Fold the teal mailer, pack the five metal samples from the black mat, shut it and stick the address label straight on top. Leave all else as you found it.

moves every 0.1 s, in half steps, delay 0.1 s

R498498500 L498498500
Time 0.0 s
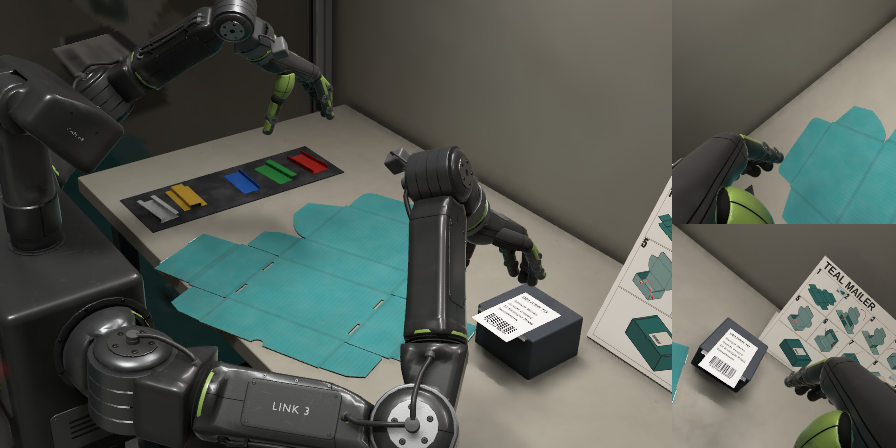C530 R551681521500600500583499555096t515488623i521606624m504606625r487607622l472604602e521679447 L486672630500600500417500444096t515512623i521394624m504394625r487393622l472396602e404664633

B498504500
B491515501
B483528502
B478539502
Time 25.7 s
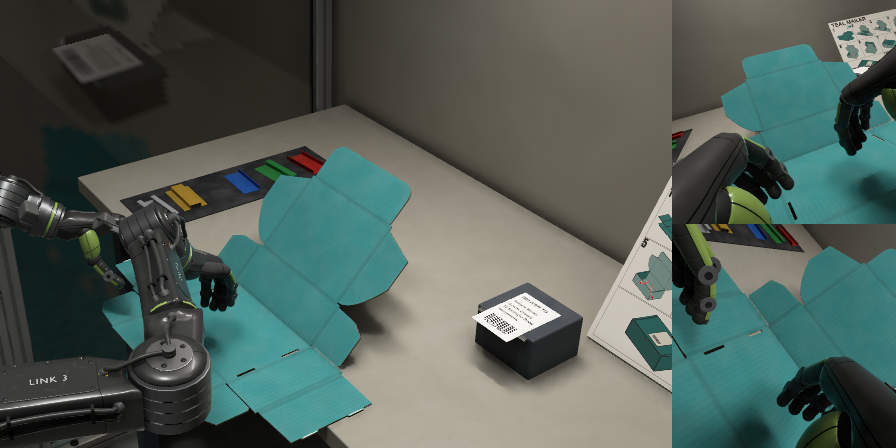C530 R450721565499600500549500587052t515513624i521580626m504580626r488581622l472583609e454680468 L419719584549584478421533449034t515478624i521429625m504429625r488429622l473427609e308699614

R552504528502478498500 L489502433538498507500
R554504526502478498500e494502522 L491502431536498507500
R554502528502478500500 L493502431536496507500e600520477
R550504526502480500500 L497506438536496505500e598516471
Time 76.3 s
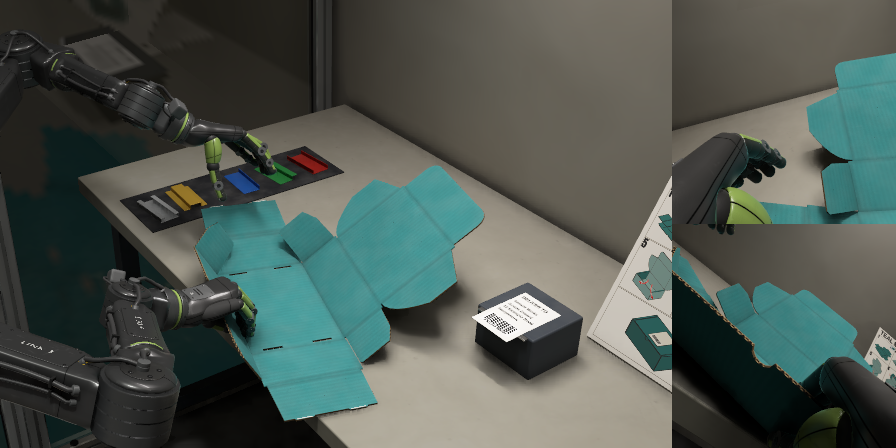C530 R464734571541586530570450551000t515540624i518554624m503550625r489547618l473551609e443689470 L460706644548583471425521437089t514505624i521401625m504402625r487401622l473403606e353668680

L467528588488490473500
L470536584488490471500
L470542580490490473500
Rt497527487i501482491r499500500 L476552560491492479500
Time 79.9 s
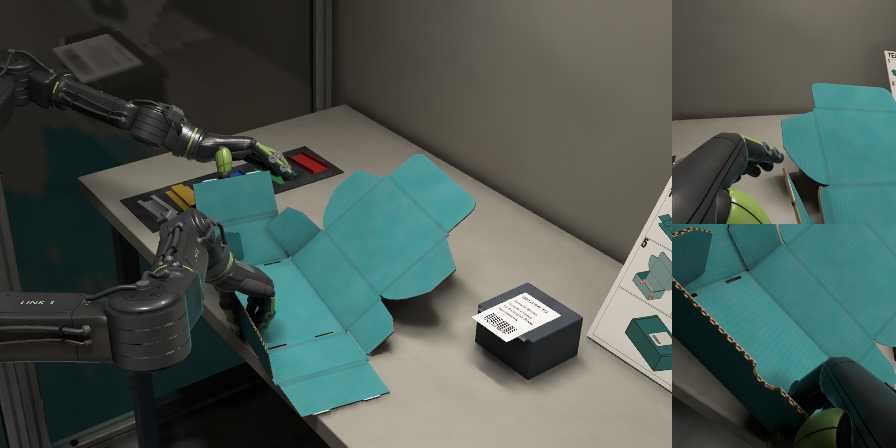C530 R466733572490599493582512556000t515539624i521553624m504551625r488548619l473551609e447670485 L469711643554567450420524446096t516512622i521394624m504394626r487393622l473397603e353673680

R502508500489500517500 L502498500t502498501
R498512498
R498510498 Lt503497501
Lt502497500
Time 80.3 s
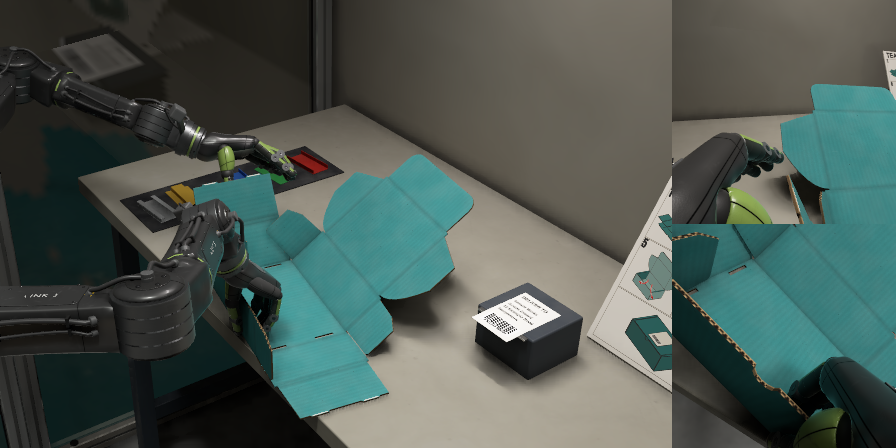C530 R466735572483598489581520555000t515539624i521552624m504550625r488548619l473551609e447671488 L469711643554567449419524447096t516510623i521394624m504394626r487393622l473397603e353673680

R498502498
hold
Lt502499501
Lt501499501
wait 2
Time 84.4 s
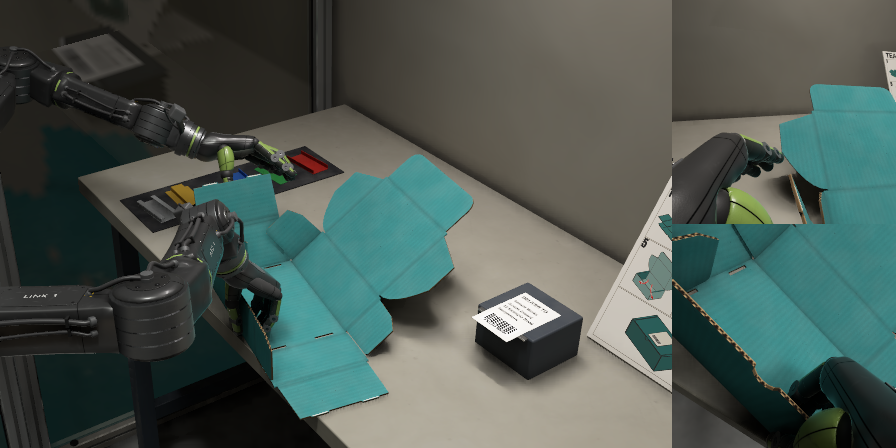C530 R466735572483598489581520555000t515539624i521552624m504551625r488548620l473551609e447671488 L469711643554567449419524447096t517508623i521394624m504394626r487393622l472397603e354673680

hold
hold
hold
hold
hold
hold
hold
hold
hold
Lt501500501
hold
Lt501500500
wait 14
Rt500530485i499488495r500499500
hold
hold
Ri498489496r500498499
hold
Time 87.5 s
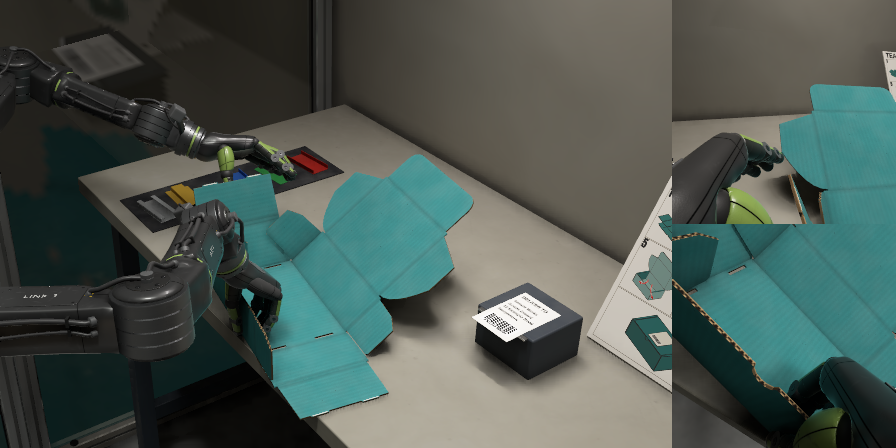C530 R466735572483598489581520555000t515539624i520552624m504551625r488548620l473551609e447671488 L469711643554567449419524447096t516508623i521394624m504394626r487393622l472397603e354673680

hold
Ri500488494
hold
hold
Ri498490496m500493497
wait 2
Ri499488495
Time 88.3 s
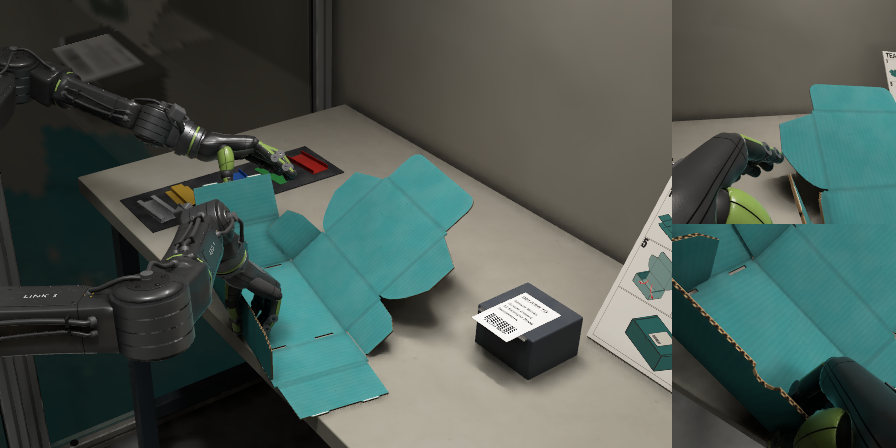C530 R466735572483598489581520556000t515540624i520553624m504550625r488547620l473551609e447671488 L469711643554567449419524447096t516508623i521394624m504394626r487393622l472397603e354673680

hold
R498502498498500500500
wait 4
R498504496 L506504500487496509500
R498506496 L514510503475492518500
R498510496 L516512503472490522500
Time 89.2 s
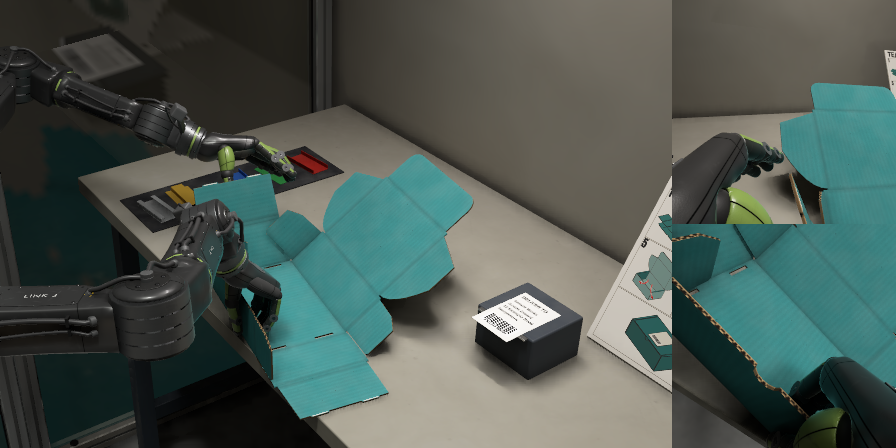C530 R466735572483598489581520556000t515540624i520553624m504550625r488547620l473551609e447671488 L470712643551566446419517444096t516508623i521394624m504394626r487393622l472397603e356671680

L516514503472490522500
R498512496 L516514503470490522500e526496496
R498516496 L516514505470490522500e524498496
L516516505470490522500
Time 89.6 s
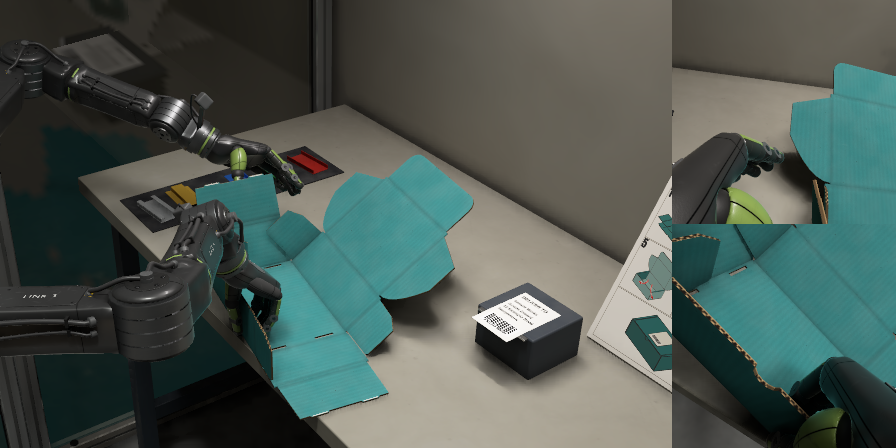C530 R466735572483598489581520556000t515539624i520552623m504550625r488547620l473551609e447671488 L473715644545561435423490437096t516508623i521394624m504394626r487393622l472397603e362669679

R496518496m501495498r501498499 L518514503470490520500
L520514501470490520500
R496520496t504533483i500488495m501493496r500499500 L520514499470490520500
L520514497468492520500
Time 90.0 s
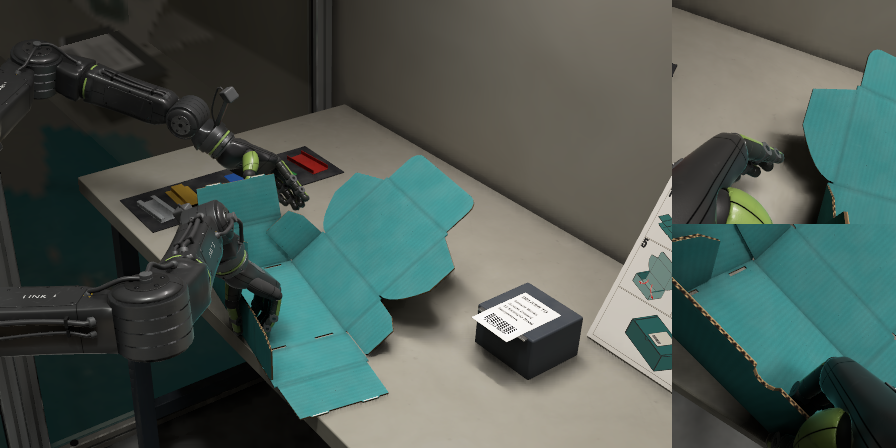C530 R466735573484598489581520556000t515539625i520552623m504550624r489547620l473551609e447671488 L477718644541553426429467437096t516508623i521394624m504394626r487393622l472397603e366669678

L522514496469494518500
L525512490475500514500
L527508482481510511500
L528504470488522505500
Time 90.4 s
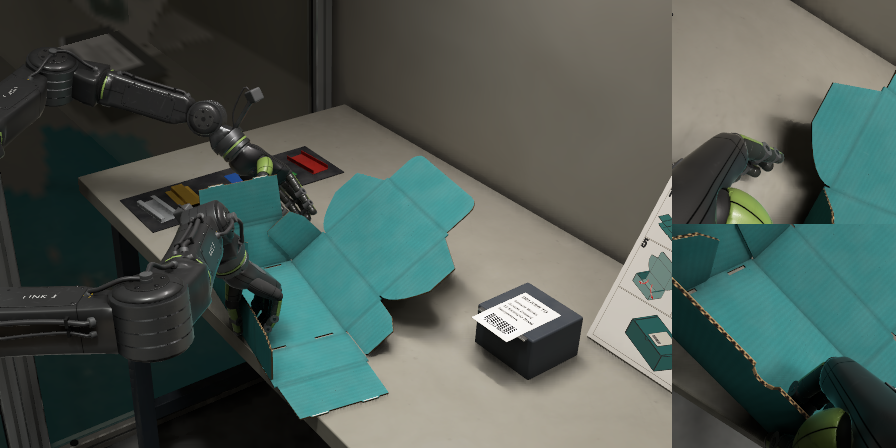C530 R467735572484598489581520555000t517538625i522551623m505549624r488546620l473551609e447671488 L482721642536539415437443447096t516508623i521394624m504394626r487393622l472397603e376674675

L529500462492530499500
L527498458492534495500
L525498460492536495500
L521498461494536496500
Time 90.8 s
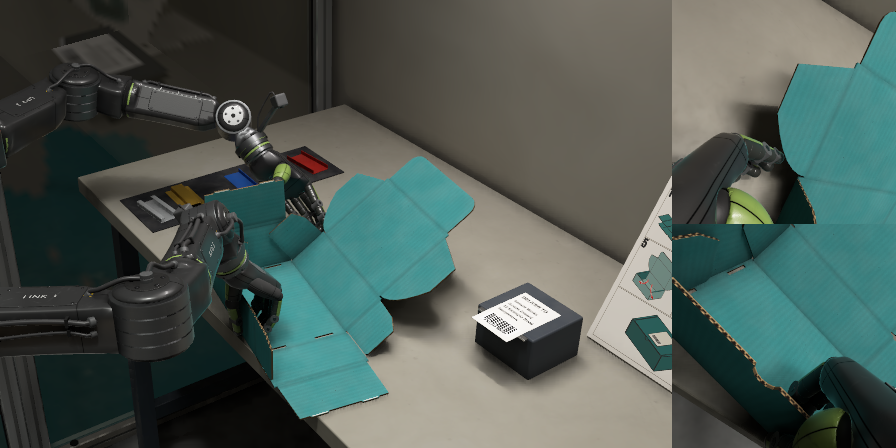C530 R467735572484598489581520555000t517538625i522551623m505549624r488546620l473551609e447671488 L487721635515532407426441468096t517508623i521394624m504394626r487393622l472397603e388680670

L513496461494532494500
L479492458501518492500
L441486458505502490500
L431486459509490487500
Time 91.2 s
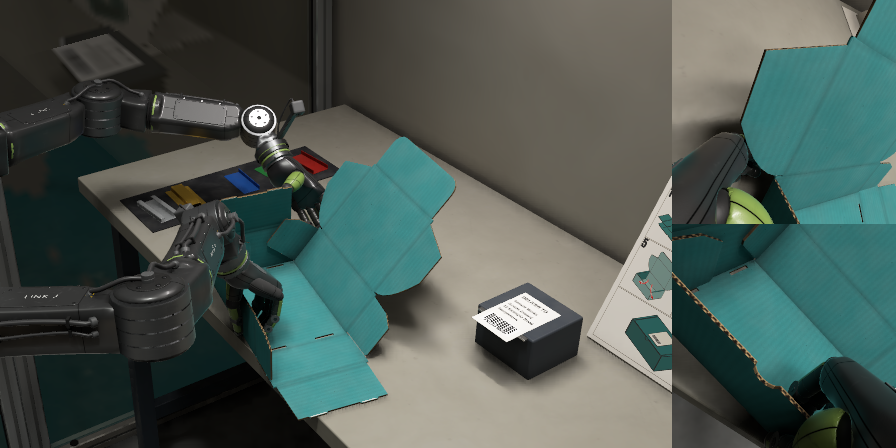C530 R467735572484598489581520555000t517538625i522551623m505549624r488546620l473551609e447671488 L487720628498529404419443484096t517508623i521394624m504394626r487393622l472397603e392683667

L441494458511486485500
L461500461513482483500t500499500
R494518498 L481510464517480481500
L492512469520482479500
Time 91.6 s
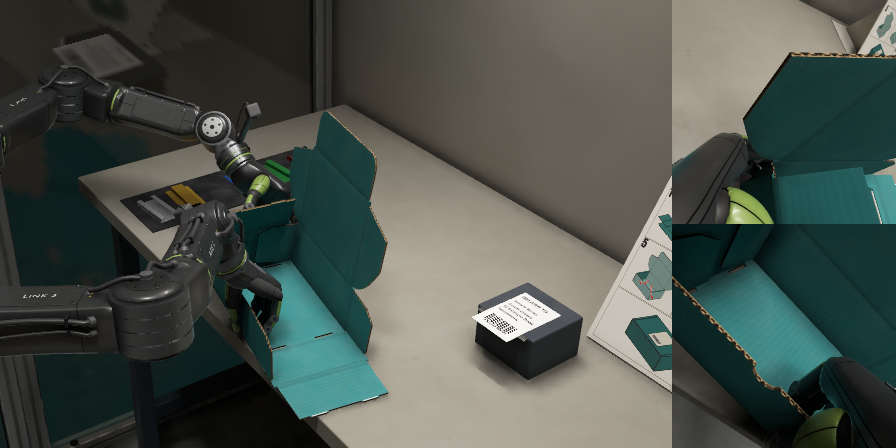C530 R467735572484598489581520555000t517538625i522551623m505549624r488546620l473551609e447671488 L475719620514537408416456469096t519508623i521394624m504393625r487391621l472397603e375678676

L496514476518488479500t497499500r500503501
L497512482516492479500r500503500
L499508486511496487500t496499501r500501500
Lt494499501e510482495
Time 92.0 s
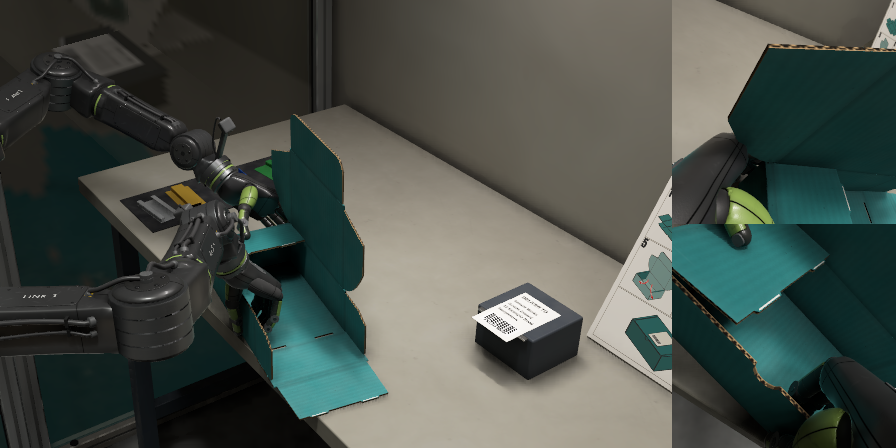C530 R467735572484598489581520555000t517538625i522551623m505549624r488546620l473551609e447671488 L475722617529544415414472457096t521508623i521393624m504393626r487394622l472397603e374673676

L501504490i500502501r500499500
R494518498 Lt493498500
Lt492498500
hold
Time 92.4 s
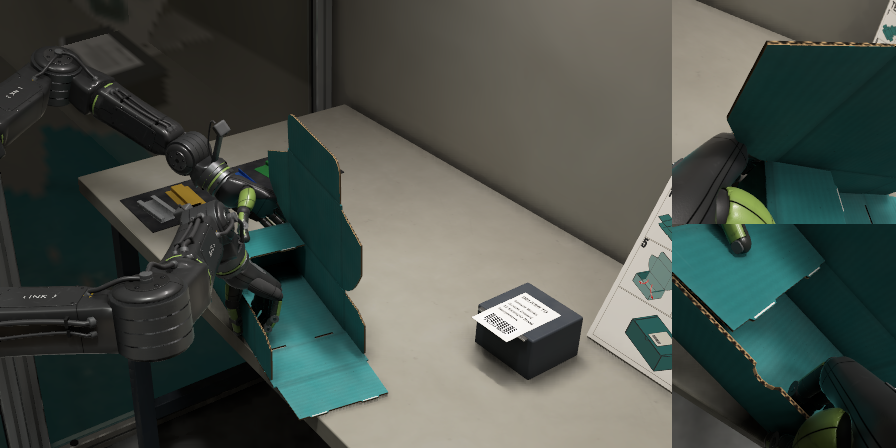C530 R467735572484598489581520555000t517538625i522551623m505549624r488546620l473551609e447671488 L475722617529544415414473456096t521508623i521393624m504393626r487393622l472397603e374671676

Lt491498500i500503501
hold
Lt490498500
hold
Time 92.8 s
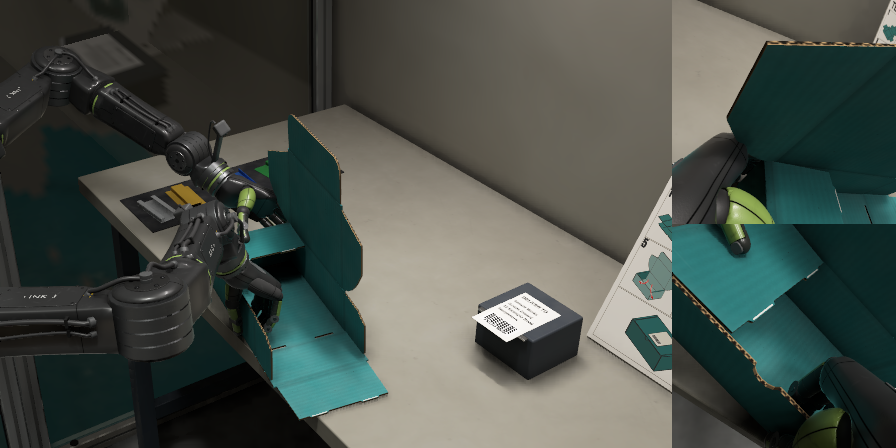C530 R467735572484598489581520555000t517538625i522551623m505549624r488546620l473551609e447671488 L475722617529544415414473456096t519508623i521394624m504393626r487393622l472397603e374671676

hold
Lt490498499
Lt490498499
Lt489498499
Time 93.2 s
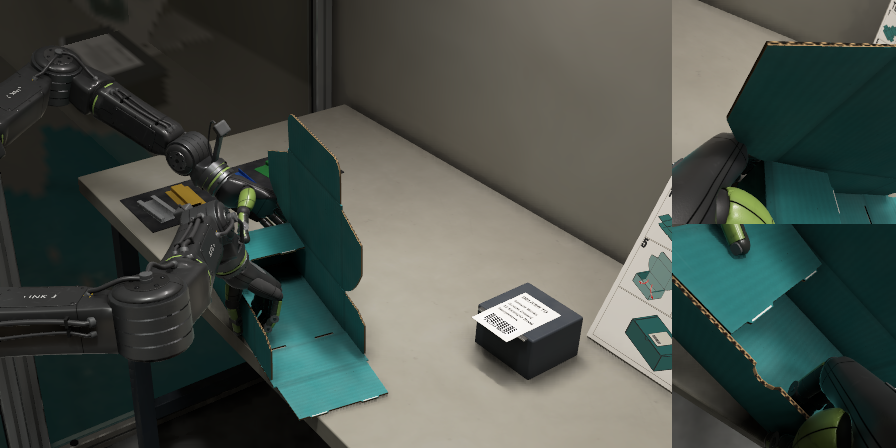C530 R467735572484598489581520555000t517538625i522551623m505549624r488546620l473551609e447671488 L475722617530543415414472456096t518508623i521395624m504393626r487393622l472397603e374671676

hold
hold
Lt489498500i500501500
hold
Lt488498499
